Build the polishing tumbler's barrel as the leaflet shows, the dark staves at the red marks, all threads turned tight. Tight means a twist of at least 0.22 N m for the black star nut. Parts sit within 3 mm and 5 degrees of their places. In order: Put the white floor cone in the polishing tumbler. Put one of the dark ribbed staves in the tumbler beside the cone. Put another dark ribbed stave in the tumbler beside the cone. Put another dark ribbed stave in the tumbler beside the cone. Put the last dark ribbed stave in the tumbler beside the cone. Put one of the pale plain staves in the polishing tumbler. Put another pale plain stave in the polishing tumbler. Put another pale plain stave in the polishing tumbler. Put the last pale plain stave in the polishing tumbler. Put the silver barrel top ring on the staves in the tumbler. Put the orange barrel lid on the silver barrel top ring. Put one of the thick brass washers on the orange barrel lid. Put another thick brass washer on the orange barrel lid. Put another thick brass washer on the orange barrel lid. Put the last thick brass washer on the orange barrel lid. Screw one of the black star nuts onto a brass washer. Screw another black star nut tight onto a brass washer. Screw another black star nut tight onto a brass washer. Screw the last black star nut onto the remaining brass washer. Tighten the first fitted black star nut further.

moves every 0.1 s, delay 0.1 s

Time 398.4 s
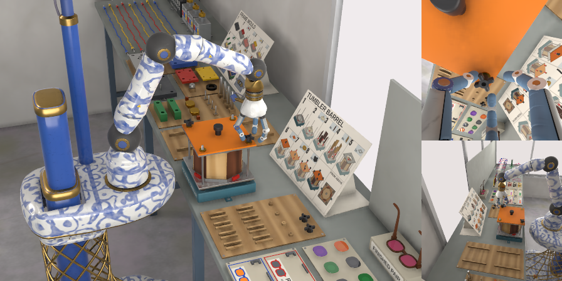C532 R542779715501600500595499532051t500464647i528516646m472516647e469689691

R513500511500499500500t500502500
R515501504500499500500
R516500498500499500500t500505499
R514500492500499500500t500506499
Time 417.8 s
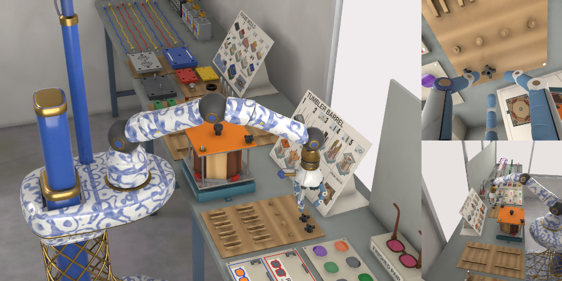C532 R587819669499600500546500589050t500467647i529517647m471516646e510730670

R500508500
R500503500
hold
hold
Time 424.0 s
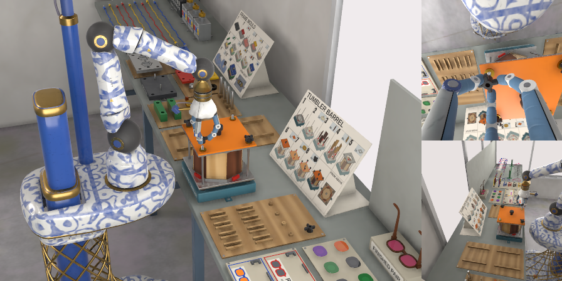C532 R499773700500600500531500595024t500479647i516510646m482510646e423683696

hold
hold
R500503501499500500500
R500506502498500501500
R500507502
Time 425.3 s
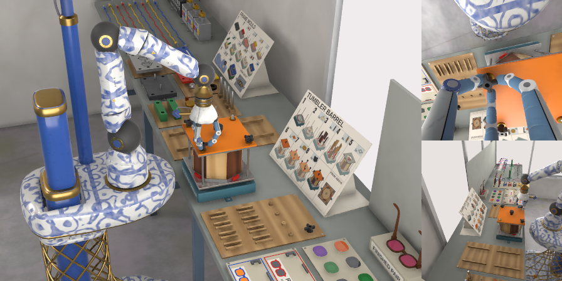C532 R500779700499600497542503591024t500478646i516509646m483509645e427682696

R501502500501527500500i477483484m522484485
R501502500501521500500
R500502500500513500500
R500502501500506500500
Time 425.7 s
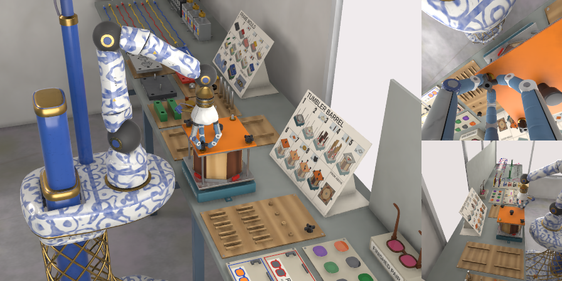C532 R500779700498600498572503569024t500478646i516509646m483509645e428682697

R500502501500502500500
hold
R500502501500501500500
hold
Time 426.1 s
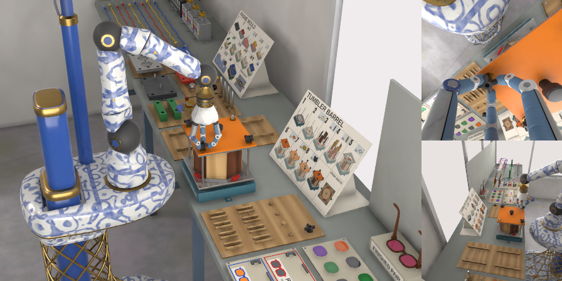C532 R500779700498600498576503565024t500478646i516509646m483509645e428682697

hold
Rt500513495i488490494m512491494
R500501501t500501500i499500500m501500500
R500501502501500499500t500499500i501500500m499500500
R501501502t500499500i501501500m499501500
R501500502501500499500t500499499i502501499m499501499
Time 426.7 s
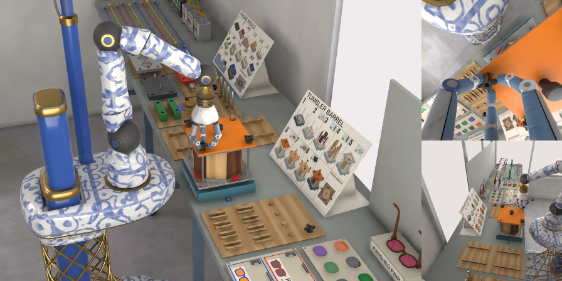C532 R500779700499600498576502565027t500475647i517509646m481510646e428682697

Rt500499500i502501500m498502500
R501499502501500499500t500493499i509505500m492505500
R501499502t500491499i510506501m491505501
R499499504t500491499m493505501
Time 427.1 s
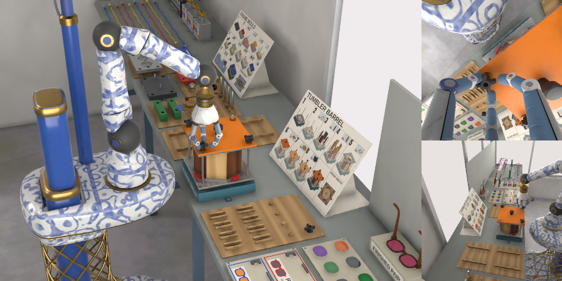C532 R501779700499600499576501565034t500472647i520511646m479512646e427682697

R498500507500499500500t500496500
R498500510t500501500
R500500513500499500500t500504500i501501500
R504500515
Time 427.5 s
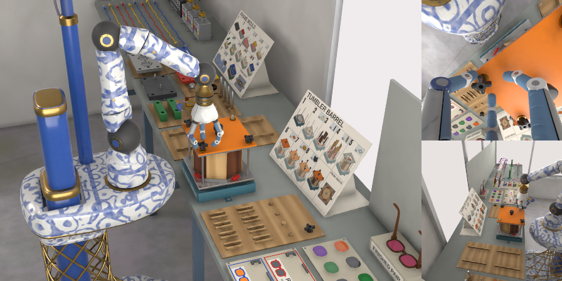C532 R500779703500600499575501566051t500463647i528516647m472516647e427682697

R509500514501498500500t500504500
R514500508t500504500
R516500503500499500500t500505499
R516500497500499499500t500505499
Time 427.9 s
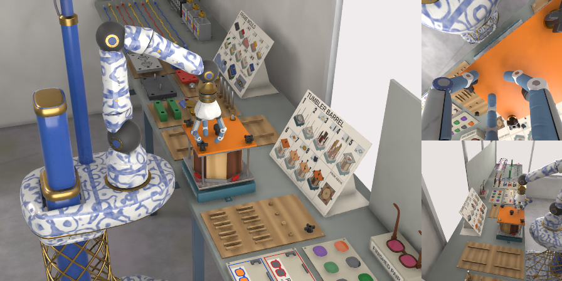C532 R503779708499600500574501568051t500465647i528516647m472516647e431682695

R514500491500498499500t500505499
R509500486
R503501484500499500500
R496500485500498500500t500498500
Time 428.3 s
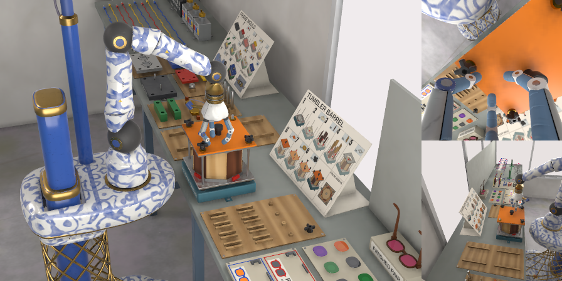C532 R509779705500600499573500569047t500471646i528516647m472516647e437682693

R491500486500498500500
R486501490t500495501
R484501496500499500500t500493502
R482500504500498500500t500492502
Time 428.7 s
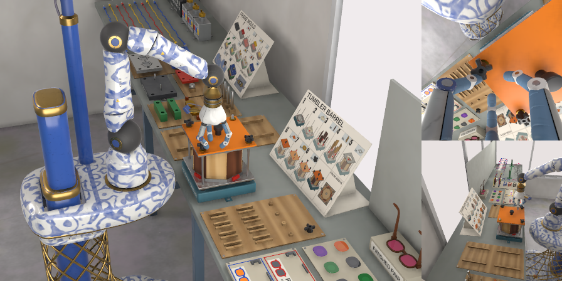C532 R506779699500600500571500570046t500472645i528516647m472516647e431682695

R484500509t500494501
R489500513500499500500t500495501e490502508
R495500516500499501500e496501505
R502500517500499501500t500500501
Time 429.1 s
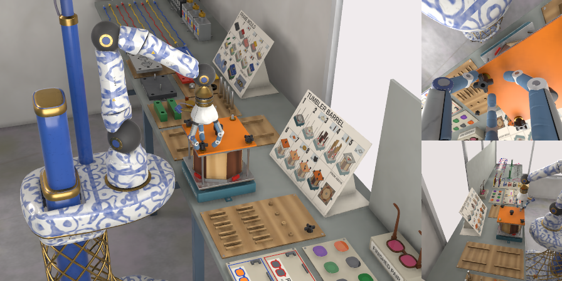C532 R500779702501600500569500572051t500464647i528516647m472516647e426683698

R508500515500499500500t500503500
R512500510501498500500t500505499
R515500506t500506498
R516501499500499500500t500506498
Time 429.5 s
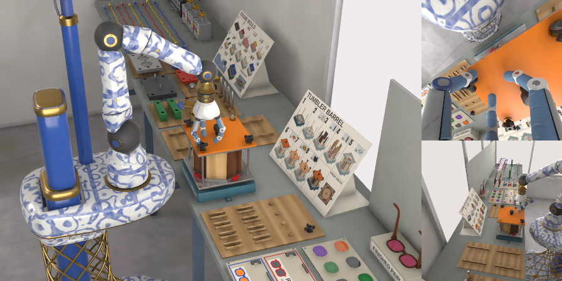C532 R502779709500600499568501574053t500462648i528516647m472516647e430682696

R515500493t500506498
R511500487500498499500t500504499
R506500483
R499500484500498500500t500499501
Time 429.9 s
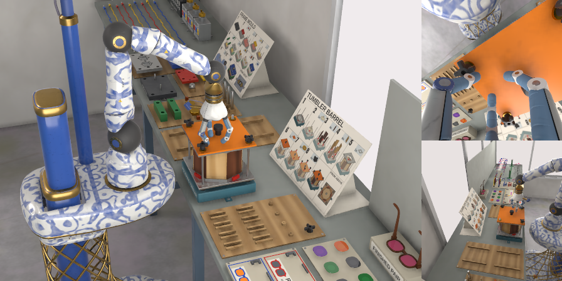C532 R508779707500600499566501575047t500470645i528516647m472516647e436682694

R493501485
R488501489500499500500t500495502
R484500494500499500500t500494502
R482500501500498500500t500493502
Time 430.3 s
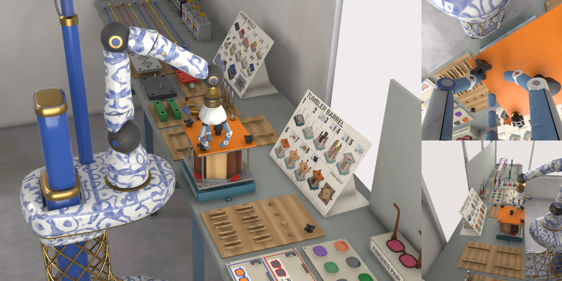C532 R507779700500600500565500576046t500472645i528516647m472516647e433682695

R483500507t500494501
R488500512500499500500
R493500515t500497500
R499500516500499500500
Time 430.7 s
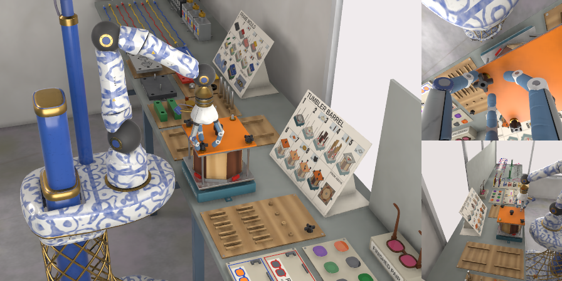C532 R500779702500600500563500578051t500464647i528516647m472516647e426683697

R505500516t500502500
R511500513501499501500
R515500508501498501500t500505499
R516500501t500506499
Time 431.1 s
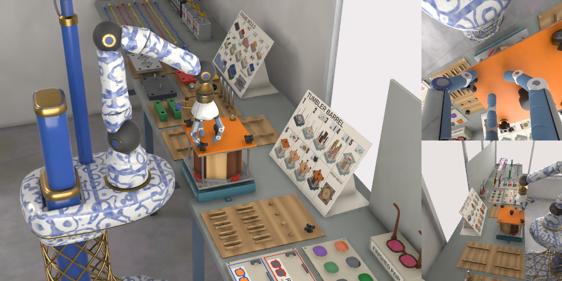C532 R501779709500600499562501579053t500461648i528516647m472516647e429682696

R515500495500499499500t500507499
R513501488500498499500t500505499
R509500485
R501500484500498500500
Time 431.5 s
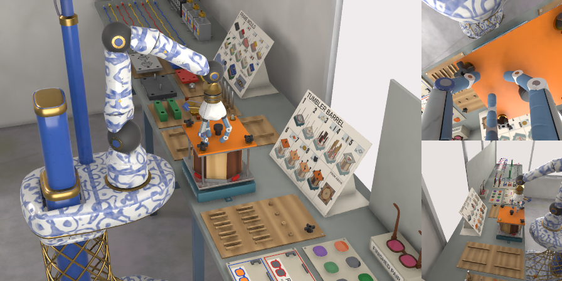C532 R507779708500600500560500580048t500470646i528516647m472516647e436682694

R495500484t500498500
R490501487500499500500t500496501
R485501491500498500500t500494501
R482500498t500493502
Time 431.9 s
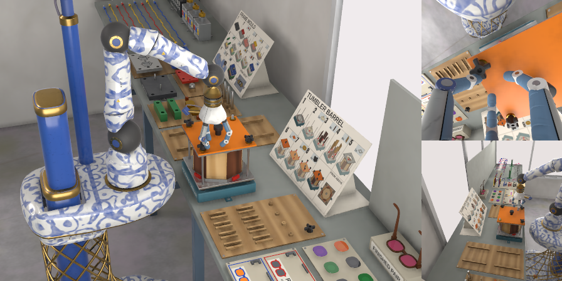C532 R507779701500600500558500581045t500473645i528516647m472516647e434682694

R482500505500499500500t500493502e481502512
R486500510500499500500
R490500513500499500500t500497501
R495500509
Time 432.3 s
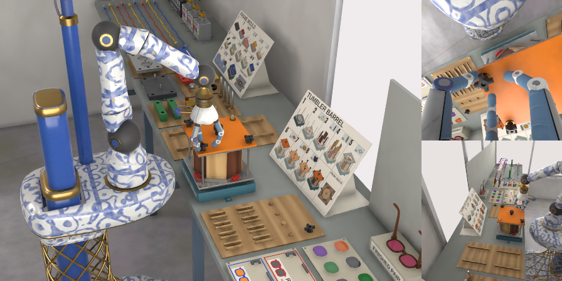C532 R500780702500600500556500583051t500465647i528516647m472516647e426683698

Rt500501500
R500500501t500503499
Rt500504499
R501500502t500505499
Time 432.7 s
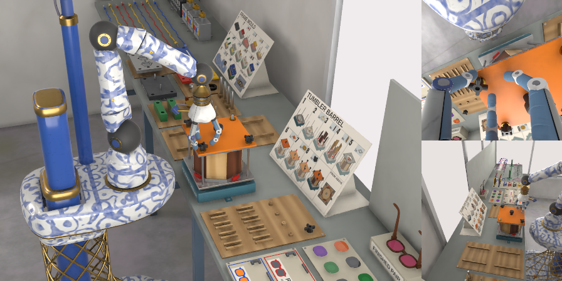C532 R498780704500600500556500583052t500463648i528516647m472516647e425683699

R503500508500499500500t500505499
R505500513
R509500513500499500500
R513500509500499500500t500504499
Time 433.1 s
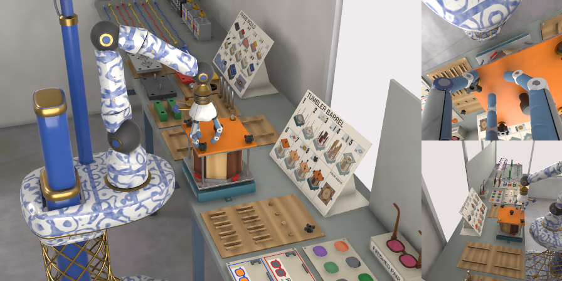C532 R499780708500600500555500584051t500465647i528516647m472516647e426683698

R516500503500498500500
R516500498t500505499
R514500491t500504499
R510500486500498499500
